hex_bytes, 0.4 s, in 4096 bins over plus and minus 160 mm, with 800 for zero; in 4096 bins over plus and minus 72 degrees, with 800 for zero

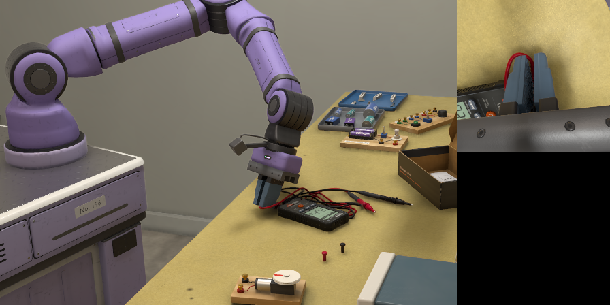R 44 586 1403, -31 91 -27, -67 -1 74, 6. Camera 613, -2 32 95, 100 5 0

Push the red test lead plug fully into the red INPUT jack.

7FE808802800800800C68
